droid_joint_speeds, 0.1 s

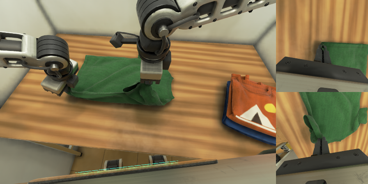R joints 105 27 -105 122 -91 78 15, 352 -65 936, 14 -3 -99, 97 -18 14, 3. L joints 97 44 -117 120 -113 85 147, 402 234 859, 20 34 -92, 92 -39 5, 3. Torso joints 389. Base. Head -6 57. Camera 109 -7 1248, 54 -5 -84, -10 -99 0

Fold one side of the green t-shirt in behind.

[-0.16, -0.04, -0.15, -0.41, -0.22, -0.08, -0.42, 1.00, -0.08, 0.02, 0.01, -0.10, -0.13, -0.16, 0.00, 1.00, 0.000, 0.000, 0.000, 0.00, 0.00, 0.00]
